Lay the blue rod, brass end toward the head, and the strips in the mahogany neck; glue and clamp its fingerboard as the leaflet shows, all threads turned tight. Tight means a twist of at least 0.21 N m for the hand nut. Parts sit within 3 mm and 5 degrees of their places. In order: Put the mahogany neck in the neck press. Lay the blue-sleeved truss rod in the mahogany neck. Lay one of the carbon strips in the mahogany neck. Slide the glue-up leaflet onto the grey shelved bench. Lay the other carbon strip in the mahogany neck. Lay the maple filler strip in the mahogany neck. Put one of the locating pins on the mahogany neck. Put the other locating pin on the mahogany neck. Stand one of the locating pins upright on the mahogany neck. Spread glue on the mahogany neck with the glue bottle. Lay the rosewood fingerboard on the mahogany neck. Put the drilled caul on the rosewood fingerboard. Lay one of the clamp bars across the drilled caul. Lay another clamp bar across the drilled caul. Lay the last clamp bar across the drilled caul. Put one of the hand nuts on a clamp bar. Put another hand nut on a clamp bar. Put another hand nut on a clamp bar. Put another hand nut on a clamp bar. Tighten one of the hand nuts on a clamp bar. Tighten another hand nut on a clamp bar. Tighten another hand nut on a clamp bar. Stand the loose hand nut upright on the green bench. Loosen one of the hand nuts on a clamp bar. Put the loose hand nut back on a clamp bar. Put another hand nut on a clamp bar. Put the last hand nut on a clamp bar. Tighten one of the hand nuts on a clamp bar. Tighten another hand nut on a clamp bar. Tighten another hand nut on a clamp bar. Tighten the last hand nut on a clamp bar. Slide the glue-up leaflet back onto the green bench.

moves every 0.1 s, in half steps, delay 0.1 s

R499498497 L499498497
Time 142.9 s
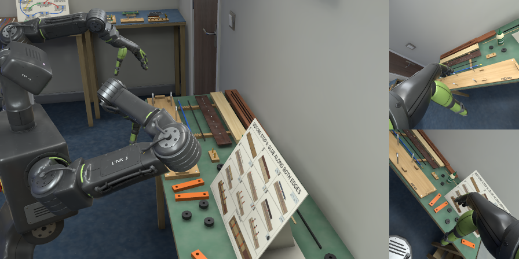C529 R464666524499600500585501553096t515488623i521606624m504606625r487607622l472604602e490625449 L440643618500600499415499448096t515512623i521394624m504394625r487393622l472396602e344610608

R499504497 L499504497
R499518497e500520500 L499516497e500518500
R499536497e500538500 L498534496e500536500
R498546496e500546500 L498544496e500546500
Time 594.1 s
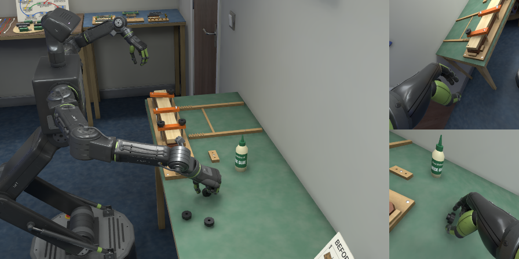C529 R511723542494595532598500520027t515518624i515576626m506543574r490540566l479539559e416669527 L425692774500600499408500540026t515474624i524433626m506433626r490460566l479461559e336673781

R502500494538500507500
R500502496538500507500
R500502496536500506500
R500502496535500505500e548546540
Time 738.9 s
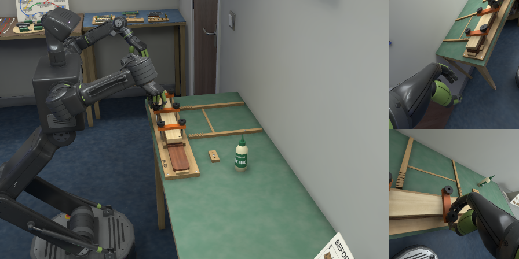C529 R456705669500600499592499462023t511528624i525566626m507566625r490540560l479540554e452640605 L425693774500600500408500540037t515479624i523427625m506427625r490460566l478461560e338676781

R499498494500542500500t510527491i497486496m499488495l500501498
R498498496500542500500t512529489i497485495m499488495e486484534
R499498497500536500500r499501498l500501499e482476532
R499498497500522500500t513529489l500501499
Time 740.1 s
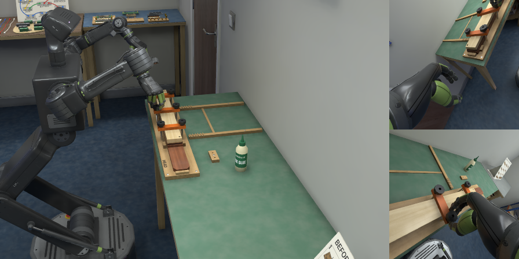C529 R456705669500600499573499432021t510528624i526565625m506564624r490543556l478542551e448635614 L425693774500600500408500540037t515479624i523427625m506427625r490460566l478461560e338676781

Rt513526491i496485495m500491496
Rt507512497i498493498m500496498
Rt499500500i500501500m500501500
Rt500498500i500503500m500503500
Rt500496500i500505500m500504500
R499498497t503493500i499507500m500508500r500499502l500499501
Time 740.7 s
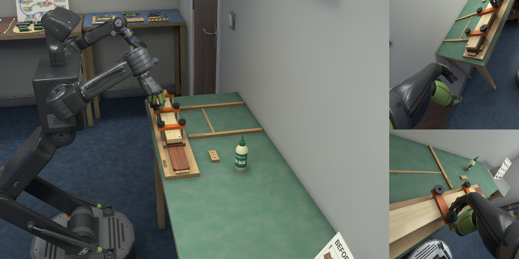C529 R456705669500600499573499432026t509526624i526567625m506566625r490543556l478542551e448635614 L425693774500600500408500540037t515479624i523427625m506427625r490460566l478461560e338676781

Rt505494500i499504500m500505501r500498506l500498505
Rt504497500i499502500m500503501r500499504l500499504
Ri499500500r500498504l501498504
Rt501501500r500499505l501499504
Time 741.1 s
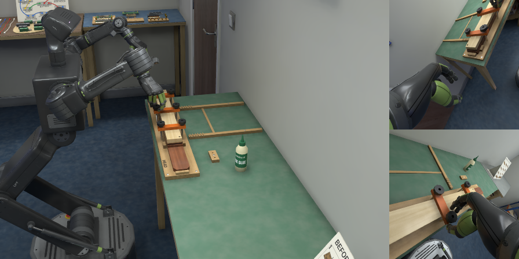C529 R456705668500600499573499432038t514520624i525573625m506572625r490541560l478540555e448635614 L425693774500600500408500540037t515479624i523427625m506427625r490460566l478461560e338676781

Rl501500504
Rr500501503
Rr500500502
Rr500500501l500500501
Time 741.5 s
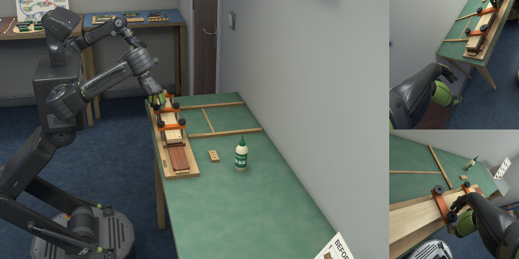C529 R456705668500600499573499432037t515520624i524573625m506572625r490540565l479539559e448635614 L425693774500600500408500540037t515479624i523427625m506427625r490460566l478461560e338676781

R499490497 L499488497
R499480497 L499478497i500499500
R500460493500496500500e488472490 L508474484501484498500
R501440487500492500500m500501500e474448481 L522476464501464498500
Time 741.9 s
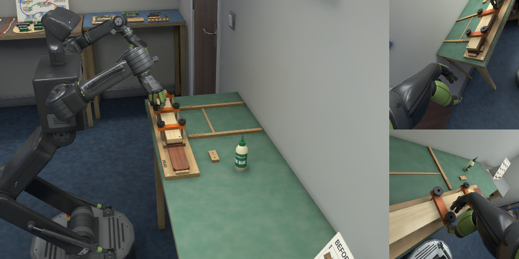C529 R456703668500600499573499432037t515520624i524573625m506572625r490540566l479539560e447634614 L426690773500600500408500539038t515479624i523427625m506427625r490460566l478461560e338675781

R505444458501472498500e476446440 L535482444500444500500
R512464425500446500500e492468386 L547490430500430500500
R517482402502430501500e496494349 L552494422501424498500
R519492399502426501500 L554496423501422498500
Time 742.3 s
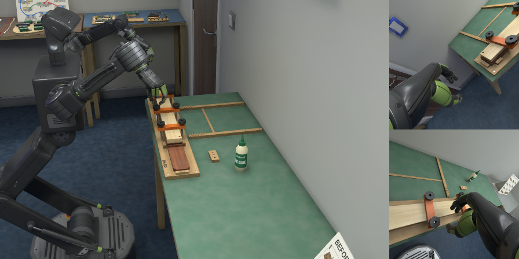C529 R459693658500600499589499455038t515520624i524573625m506573626r490540566l479539560e444625599 L434688762500600500400500496038t515479624i523426625m506427625r490460566l478461560e343669782

R517498402500424500500 L550498428500420500500
R515498408498422499500 L550498428498418499500
R514504414498426499500 L551498426499416497500
R511520434500442500500 L552498424499412497500
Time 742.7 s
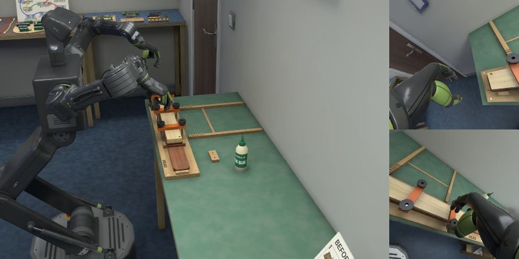C529 R463693637500600499599500511038t515520624i524573625m506573626r490540566l479539560e439632562 L445688746499600500420499440038t515479624i523426625m506427625r490460566l478461560e362648781

R506536457500462500500e465552428 L552498424499410497500e647412406
R503536481500482500500e484528469 L550498428500410500500e637432392
R499526494 L548498431500410500500e622452385
R497510501500500500500 L547500433498412499500e604462376
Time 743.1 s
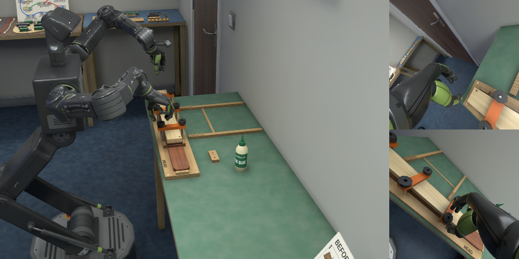C529 R464700629500600499594501534038t515520624i524573625m506573626r490540566l479539560e432643544 L457688730499600500474500403038t515479624i523426625m506427625r490460566l478461560e394630762

R497502501 L544500433501412498500e589476374
L544504433501412498500e580498378
L541518438498422499500e571524398
L527540460498448499500e550536439
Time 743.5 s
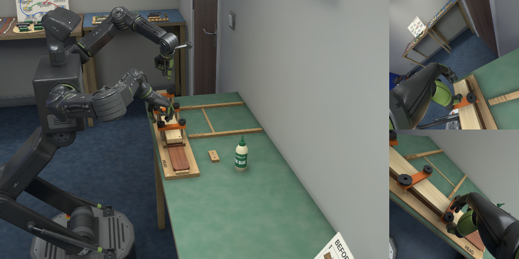C529 R464701629500600499594500534038t515520624i524573625m506573626r490540566l479539560e432644544 L467689716499600500539500408038t515479624i523426625m506427625r490460566l478461560e414625736

L511556486498476499500
L500548500
L498530503
L497512501501500498500
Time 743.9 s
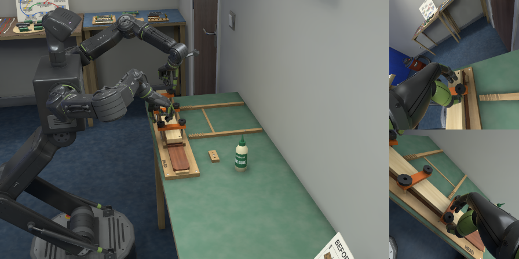C529 R465701629500600499594501534038t515520624i524573625m506573626r490540566l479539560e432644544 L470699712499600499554500416038t515479624i523426625m506427625r490460566l478461560e422632728

hold
hold
L498498503
hold
